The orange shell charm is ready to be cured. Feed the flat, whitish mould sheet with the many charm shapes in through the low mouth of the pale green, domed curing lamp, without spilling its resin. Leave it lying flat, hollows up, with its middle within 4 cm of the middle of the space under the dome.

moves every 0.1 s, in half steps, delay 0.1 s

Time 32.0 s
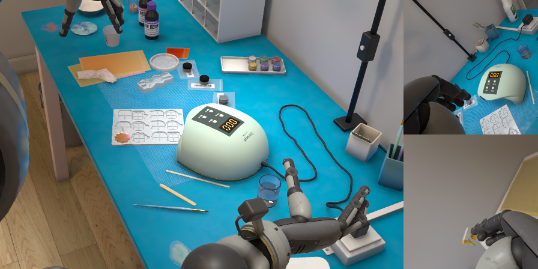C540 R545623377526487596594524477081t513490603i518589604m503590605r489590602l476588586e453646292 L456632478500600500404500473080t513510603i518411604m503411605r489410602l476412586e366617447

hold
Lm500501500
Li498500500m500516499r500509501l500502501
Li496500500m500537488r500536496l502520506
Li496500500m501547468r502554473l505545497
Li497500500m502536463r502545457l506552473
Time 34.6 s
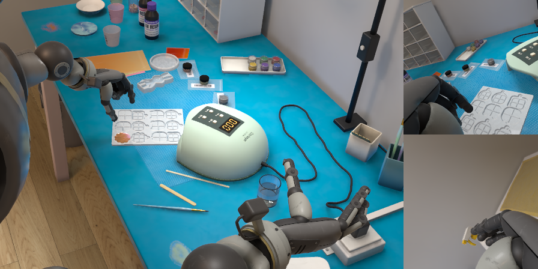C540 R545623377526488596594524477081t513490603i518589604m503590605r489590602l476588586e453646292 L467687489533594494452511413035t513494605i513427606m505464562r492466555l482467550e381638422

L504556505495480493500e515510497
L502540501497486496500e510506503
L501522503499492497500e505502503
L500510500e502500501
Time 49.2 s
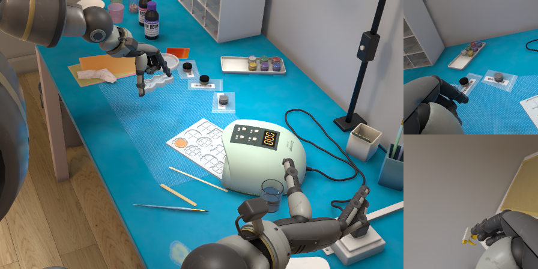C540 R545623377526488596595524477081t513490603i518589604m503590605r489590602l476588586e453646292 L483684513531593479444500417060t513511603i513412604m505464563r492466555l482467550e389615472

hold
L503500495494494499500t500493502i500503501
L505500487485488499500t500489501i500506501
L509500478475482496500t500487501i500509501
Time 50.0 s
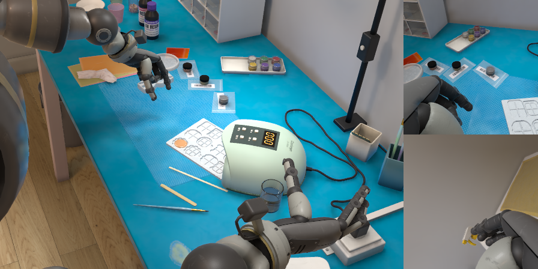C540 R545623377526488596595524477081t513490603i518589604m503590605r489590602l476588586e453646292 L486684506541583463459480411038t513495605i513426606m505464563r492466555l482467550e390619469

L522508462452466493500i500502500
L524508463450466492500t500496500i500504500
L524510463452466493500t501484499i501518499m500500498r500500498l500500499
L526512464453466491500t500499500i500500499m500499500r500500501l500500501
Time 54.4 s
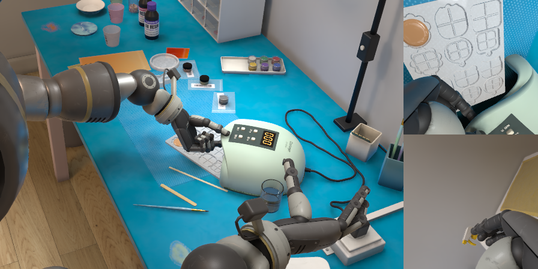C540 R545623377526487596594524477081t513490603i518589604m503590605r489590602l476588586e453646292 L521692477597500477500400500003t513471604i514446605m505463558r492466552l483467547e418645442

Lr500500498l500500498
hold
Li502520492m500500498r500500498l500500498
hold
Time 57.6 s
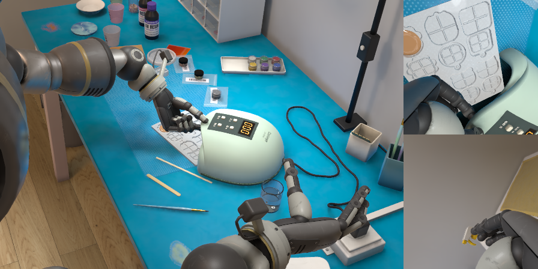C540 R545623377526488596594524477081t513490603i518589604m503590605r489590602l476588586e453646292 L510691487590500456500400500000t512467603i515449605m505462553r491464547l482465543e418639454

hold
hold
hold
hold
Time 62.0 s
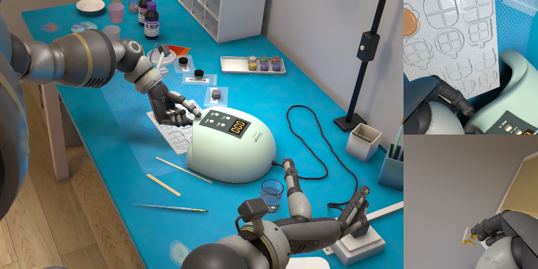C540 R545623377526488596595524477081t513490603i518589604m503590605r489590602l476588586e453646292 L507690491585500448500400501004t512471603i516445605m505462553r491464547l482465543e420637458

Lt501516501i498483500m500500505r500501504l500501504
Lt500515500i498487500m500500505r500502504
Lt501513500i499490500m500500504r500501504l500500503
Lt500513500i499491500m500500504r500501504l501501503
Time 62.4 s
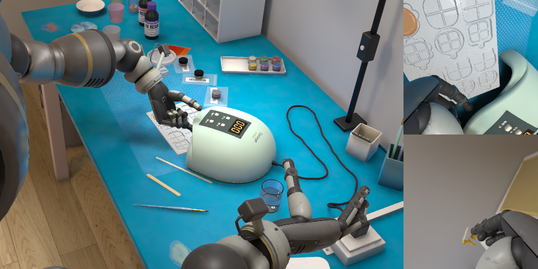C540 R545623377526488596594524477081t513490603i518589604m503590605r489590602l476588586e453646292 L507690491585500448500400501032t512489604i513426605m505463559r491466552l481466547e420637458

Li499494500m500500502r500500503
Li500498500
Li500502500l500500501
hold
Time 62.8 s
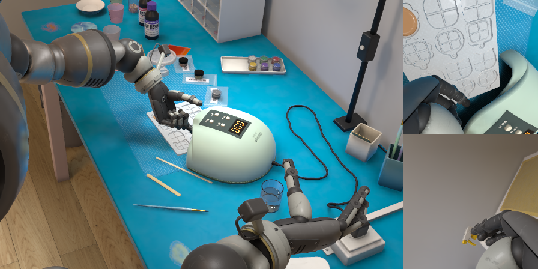C540 R545623377526488596594524477081t513490603i518589604m503590605r489590602l476588586e453646292 L507690491585500448500400501046t512500604i512419605m505463562r491466555l482468550e420637458

hold
L497500501
L493500505
L483498511
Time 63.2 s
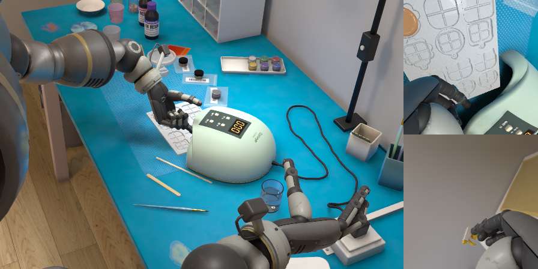C540 R545623377526488596594524477081t513490603i518589604m503590605r489590602l476588586e453646292 L506690491585500448500400501046t513501604i513421605m505463562r491466555l482467550e420637458

L470498518
L469496520509504500500
L477494518521510502500
L486490518534520504500e480482521
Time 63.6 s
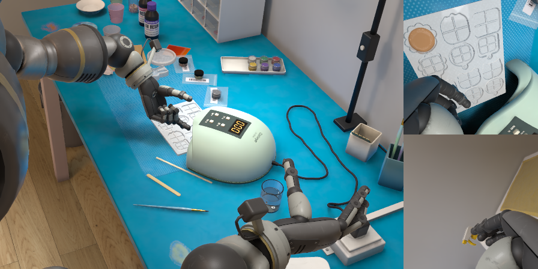C540 R545623377526487596595524477081t513490603i518589604m503590605r489590602l476588586e453646292 L501690495584502446500400496046t513501604i513421605m505463562r491466555l482467550e417636459

L489490521545528505500e479478527
L492488528552530504500e483478527
L494490529552530504500
L499492531552532504500
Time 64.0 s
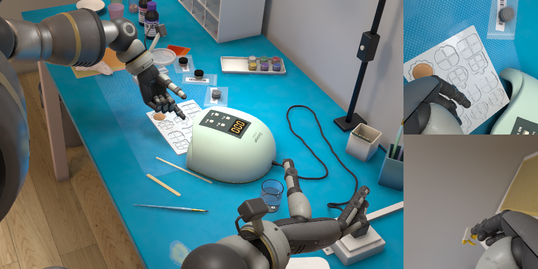C540 R545623377526488596595524477081t513490603i518589604m503590605r489590602l476588586e453646292 L498688499572526435500407462046t513500604i513421605m505463562r491466555l482467550e413632464

L502496530553532507500
L508498533553530507500
L508502531552530504500
L514506530552532504500
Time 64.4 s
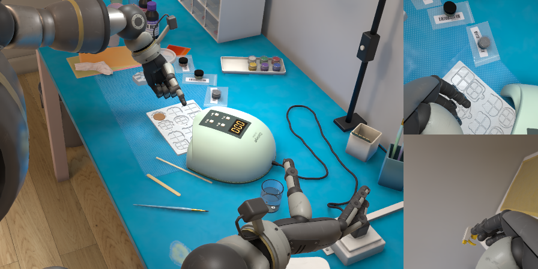C540 R545623377526488596594524477081t513490603i518589604m503590605r489590602l476588586e453646292 L498689505556552435492426434046t513500604i513421605m505463562r491466555l482467550e412628469

L517510529554532505500
L517514527554530505500
L518520523552530504500
L518522518549528505500
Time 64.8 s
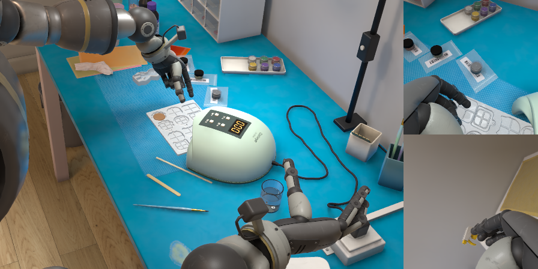C540 R545623377526488596594524477081t513490603i518589604m503590605r489590602l476588586e453646292 L501692513537580453473460412046t513500604i513421605m505463562r491466555l482467550e414626471

L515524515543526504500
L514526512530518502500
L513526509515508501500
L511522506
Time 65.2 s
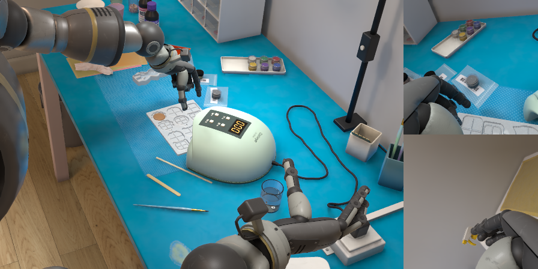C540 R545623377526488596594524477081t513490603i518589604m503590605r489590602l476588586e453646292 L504698517529591471459484410046t513500604i513421605m505463562r491466555l482467550e418627470

hold
hold
hold
L500508500
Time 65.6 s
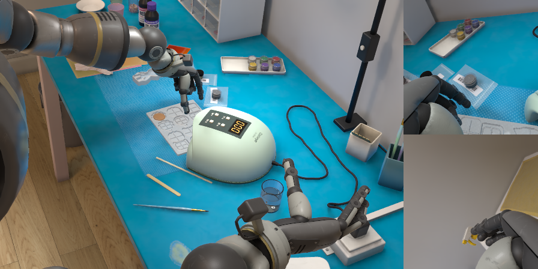C540 R545623377526487596595524477081t513490603i518589604m503590605r489590602l476588586e453646292 L505700517528592472459485410046t513500604i513421605m505463562r491466555l482467550e420628469

L500516500
L500518500
L498514499
L492508498
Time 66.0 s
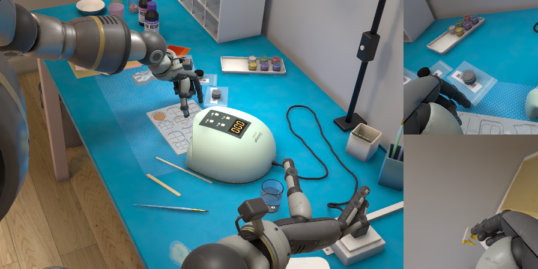C540 R545623377526488596594524477081t513490603i518589604m503590605r489590602l476588586e453646292 L505703517528592471459485410046t513500604i513421605m505463562r491466555l482467550e422629469

L483502498
L471500503
L463500506
L460500504
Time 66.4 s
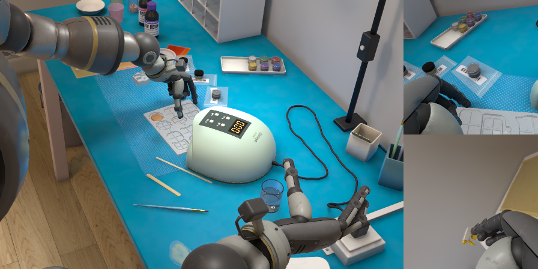C540 R545623377526487596595524477081t513490603i518589604m503590605r489590602l476588586e453646292 L501703517528592472459485410046t513500604i513421605m505463562r491466555l482467550e419629468

L461500502
L461500502
L462500500
L461502498
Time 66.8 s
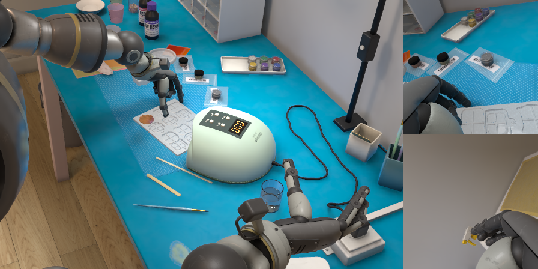C540 R545623377526487596595524477081t513490603i518589604m503590605r489590602l476588586e453646292 L492703518528592472459485410046t513500604i513420605m505463562r491466555l482467550e411627469

L461500498
L460500495
L462500491
L463502490
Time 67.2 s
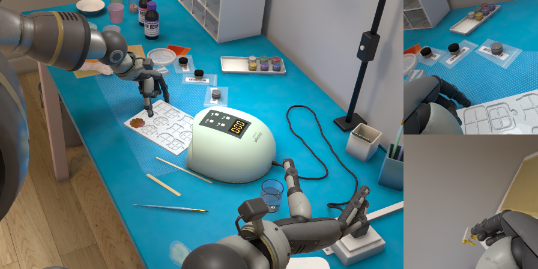C540 R545623377526487596595524477081t513490603i518589604m503590605r489590602l476588586e453646292 L483703517528592472459485410046t513500604i513420605m505463562r491466555l482467550e403625469

L463502490
L469500491
L474500493i499502501e478486502
L475500505
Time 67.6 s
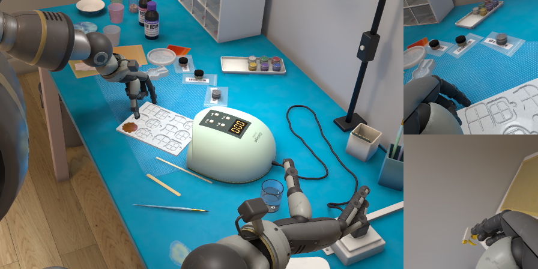C540 R545623377526487596595524477081t513490603i518589604m503590605r489590602l476588586e453646292 L476703515529592472459485410046t513500604i513420605m505463562r491466555l482467550e396623468

L473498513
L468498515i499503500
L462500507504500500500
L465506493512500495500
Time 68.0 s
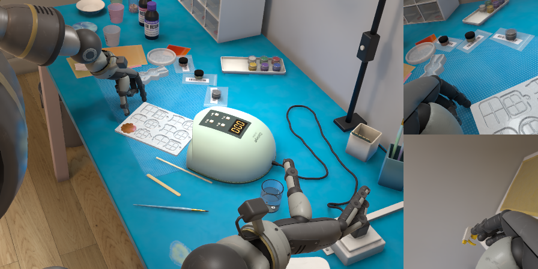C540 R545623377526488596594524477081t513490603i518589604m503590605r489590602l476588586e453646292 L470703517528592472459485410045t513500604i512422606m505463562r491466555l482467550e393619470

L472508481516500490500i500499500
L480508474518500491500
L490506472514500494500
L496502482
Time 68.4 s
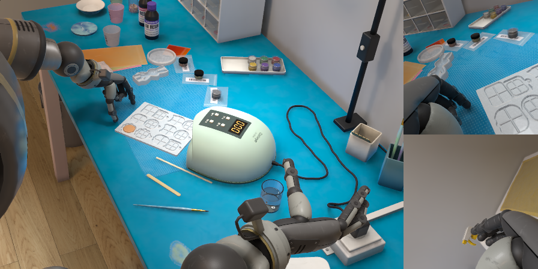C540 R545623377526487596595524477081t513490603i518589604m503590605r489590602l476588586e453646292 L464705513533593483458498409045t513500604i512421606m505463562r491466555l482467550e385623462

hold
hold
hold
L505502498501504498500
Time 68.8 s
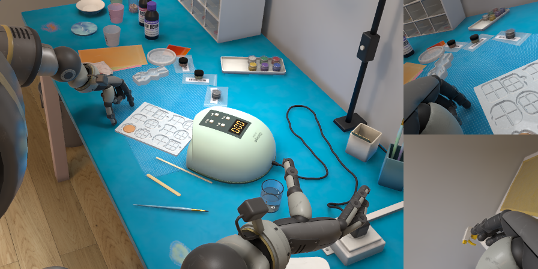C540 R545623377526487596595524477081t513490603i518589604m503590605r489590602l476588586e453646292 L464705512534593484458500409046t513500604i512421606m505463562r491466555l482467550e384625458

L507504495501508498500
L510504494500508500500
L512502495499508502500
L513502496
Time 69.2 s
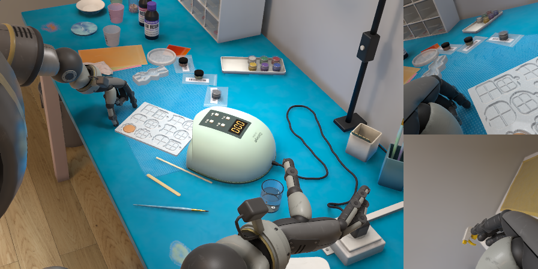C540 R545623377526487596595524477081t513490603i518589604m503590605r489590602l476588586e453646292 L465705511534593483455500411046t513500604i512421606m505463562r491466555l482467550e384624460

L515502497500500500500i501500499
L517502498
L517502498t501500500
L514502498
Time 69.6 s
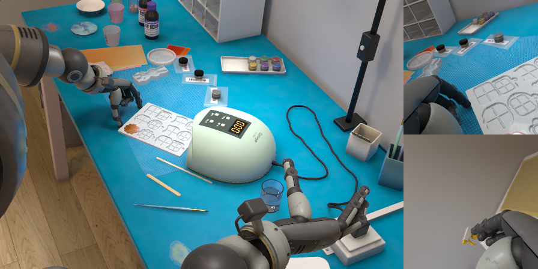C540 R545623377526488596594524477081t513490603i518589604m503590605r489590602l476588586e453646292 L469705510533593483453500412047t511502604i513421605m505463562r491466555l482467550e386625460

L513500498
Lt504497501i500499501
Lt505496501
Lt506495501
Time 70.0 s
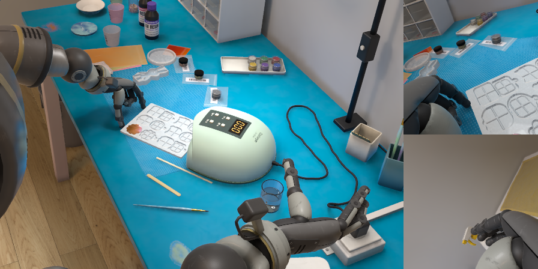C540 R545623377526487596594524477081t513490603i518589604m503590605r489590602l476588586e453646292 L470705510533593482453500412049t509504604i512420605m505463562r491466555l482467550e388625460

Lt507495501
L504502500t504492502i500505501
L502502501t501486501i501513501m500500498r500500498l501500498
Lt499500500i500500499m500500501r501500500l501500500
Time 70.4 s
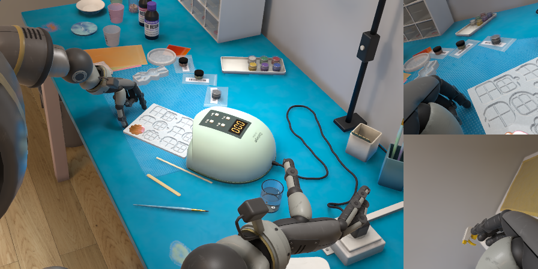C540 R545623377526487596594524477081t513490603i518589604m503590605r489590602l476588586e453646292 L471705510533593482453500412045t513501605i512422606m505463562r491466555l482467550e388626460

Lt499494500i500503500m500501500
Lt500487500i500510500m500500498r500499498l500499499
Lt500504500i500496500m500500501r499500501l500500501
Lt500505499i500493499m500500501
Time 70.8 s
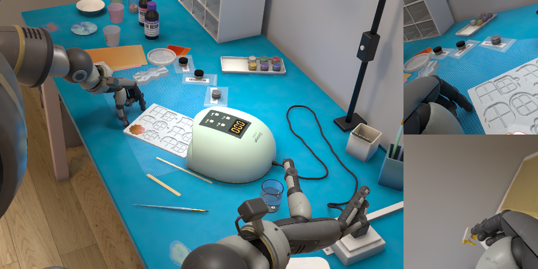C540 R545623377526487596595524477081t513490603i518589604m503590605r489590602l476588586e453646292 L471705510533593482453500412035t513494605i513429606m505463561r492466554l482467549e388626460

Lt500509499i500489498l500500501
L498504499500498500500t499509499i500496499
L497502496500496500500t499507499
L499500497500496500500t499505499i500501500
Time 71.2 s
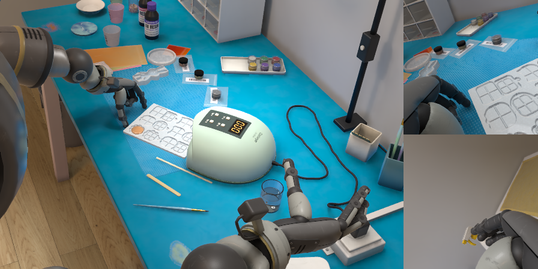C540 R545623377526488596594524477081t513490603i518589604m503590605r489590602l476588586e453646292 L471705510533593483454500411047t513501605i513420605m505464562r491466556l482467550e388626460

L505500498500496500500
L512498495500496500500t500500499
L514498490502496501500t501498500
L514500487500496500500t501497500
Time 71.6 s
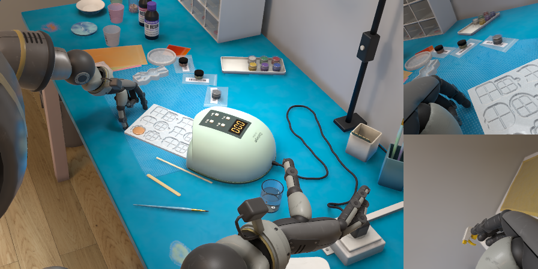C540 R545623377526488596595524477081t513490603i518589604m503590605r489590602l476588586e453646292 L472705509534593484457500410049t511504603i513421605m505464562r491466556l482467550e388628457

L511500488500496500500t502497501
L509500491t502497501
hold
Lt502498501
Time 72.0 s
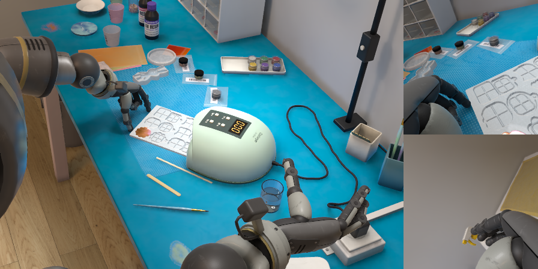C540 R545623377526487596595524477081t513490603i518589604m503590605r489590602l476588586e453646292 L474705507534593484458500409047t511502604i513421605m505464562r491466556l482467550e390632453

hold
hold
Lt503498500
hold
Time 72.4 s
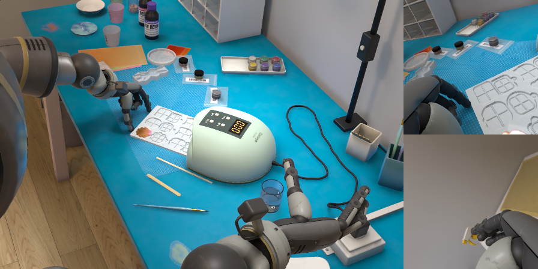C540 R545623377526487596595524477081t513490603i518589604m503590605r489590602l476588586e453646292 L474705507534593484458500409046t512501605i513421605m505464562r491466556l482467550e390632453

hold
hold
L508500497
L517500493500502500500
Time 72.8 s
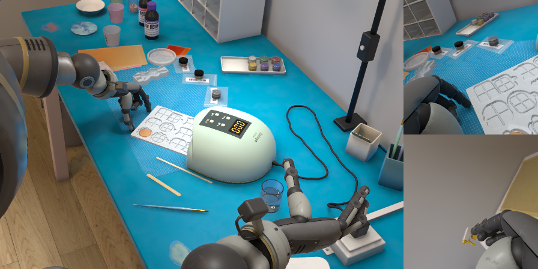C540 R545623377526488596595524477081t513490603i518589604m503590605r489590602l476588586e453646292 L474705507534593484458500409045t513500604i513421605m505464562r491466556l482467550e390632453

L526500489
L532500487t501500500
L533500484499500497500t500501500
L533500484498500495500
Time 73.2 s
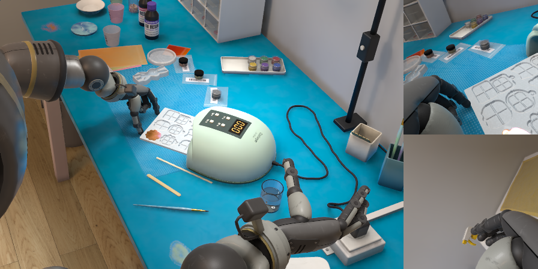C540 R545623377526488596595524477081t513490603i518589604m503590605r489590602l476588586e453646292 L480705504534593484458500409045t514500604i513421605m505464562r491466556l482467550e393634452

L532502483497500494500t499501500
L533500484497500494500i500500501
L533500484497500494500
L533500484497500494500
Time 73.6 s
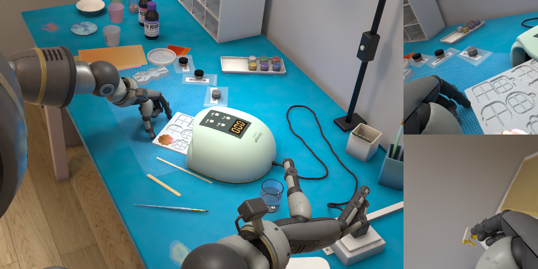C540 R545623377526488596594524477081t513490603i518589604m503590605r489590602l476588586e453646292 L488705501538591482458500409046t513501604i512420605m505464562r491466556l482467550e397637450

L531500484498500495500
L531502484498500495500t500494501i501504501r500500499
L528502485498500495500t500486501i501512501m500500498r500500498l500500498
L524500488497500496500t501478500i501521500m500500497r500500497
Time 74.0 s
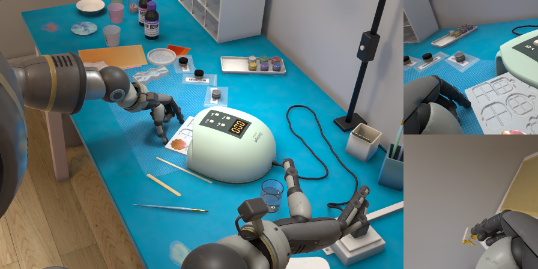C540 R545623377526487596595524477081t513490603i518589604m503590605r489590602l476588586e453646292 L495705497542589481458500409043t513499605i512422606m505464562r491466555l482467550e401639448

L518502491497500496500t501477498i501521499l501500498
L513502493t500512499i500488498m500500502r500500502l500500501
Lt499523499i499478498m500500502r500500502
Lt499522499i499474497m500500502
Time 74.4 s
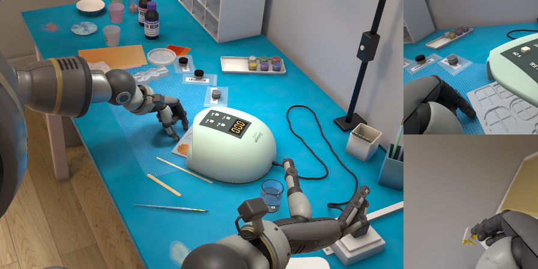C540 R545623377526487596595524477081t513490603i518589604m503590605r489590602l476588586e453646292 L498705495544587480458500409026t513487605i513432606m505464561r491467554l482467549e404640447

Lt499512498i500492499
Lt500502499i501502500
Lt500499500i500505501
Lt500497501i500504501
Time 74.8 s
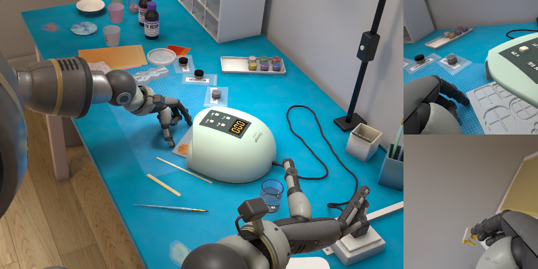C540 R545623377526488596594524477081t513490603i518589604m503590605r489590602l476588586e453646292 L498705495544588479458500409051t512504604i513417605m505464562r491467555l482467550e404640447

hold
L497498501t500500501i500499500
L488494505502500501500t500504500i500495500
L476486512503500504500t500507499i500492499
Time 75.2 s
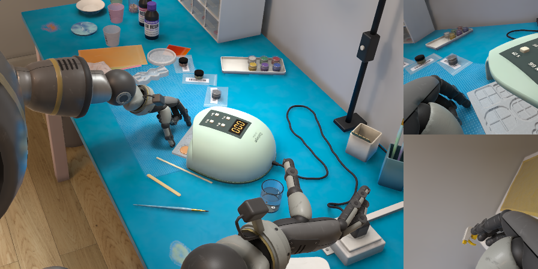C540 R545623377526487596595524477081t513490603i518589604m503590605r489590602l476588586e453646292 L498705495544588479458500409047t512501605i512421605m505464562r491467555l482467550e404640447

L460468520503502508500t500508498i500493498
L449448525503500511500
L448434527506500510500
L455432522504500509500e448462527
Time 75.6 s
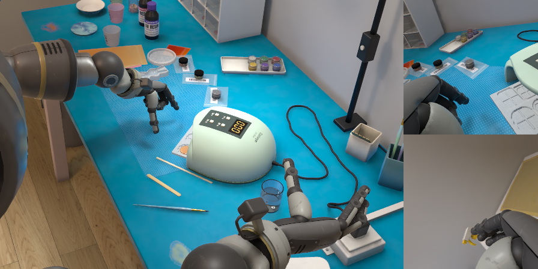C540 R545623377526487596595524477081t513490603i518589604m503590605r489590602l476588586e453646292 L490698499539590481457500410058t512509603i512414605m505464562r491467555l482467550e396636450

L467438516503500506500
L477452510502500505500
L488472505
hold
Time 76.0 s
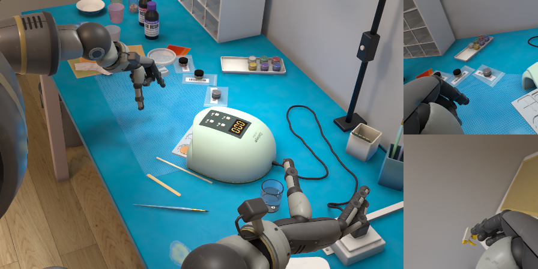C540 R545623377526487596595524477081t513490603i518589604m503590605r489590602l476588586e453646292 L481684503534593484457500410059t512511603i512415605m505464562r491467555l482467550e387630454

L500500500
hold
hold
hold
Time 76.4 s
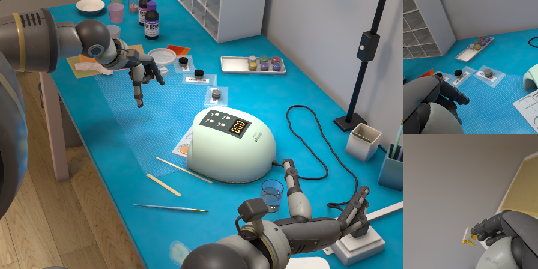C540 R545623377526488596595524477081t513490603i518589604m503590605r489590602l476588586e453646292 L481684503534593484457500410059t512511603i512415605m505464562r491467555l482467550e386629455

hold
hold
hold
hold
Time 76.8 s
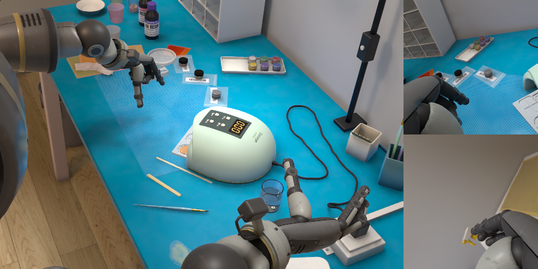C540 R545623377526487596595524477081t513490603i518589604m503590605r489590602l476588586e453646292 L481684503534593484457500410059t512511603i512415605m505464562r491467555l482467550e386629455

hold
hold
hold
hold
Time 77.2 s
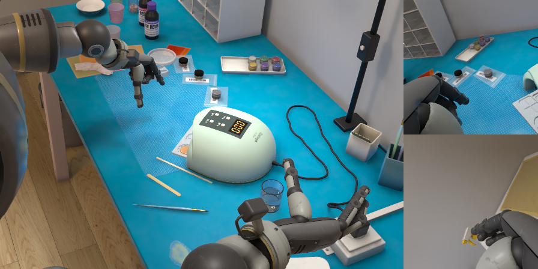C540 R545623377526487596595524477081t513490603i518589604m503590605r489590602l476588586e453646292 L481684503534593484457500410059t512511603i512414605m505464562r491467555l482467550e386629455

hold
hold
hold
hold
